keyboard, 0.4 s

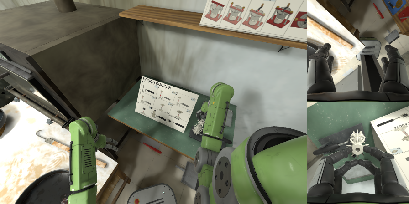R 317 636 394, 3 100 4, -70 -1 71, 22, tips 18 -19 146, 18 19 146, -18 6 142, -18 -6 142. L -282 683 226, 0 100 0, 97 0 24, 126, tips 18 74 147, 18 -74 147, -18 -74 147, -18 74 147. Base. Camera 812, 0 77 64, 100 0 0

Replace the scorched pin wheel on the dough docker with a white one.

R> a1 f18 s1 x15
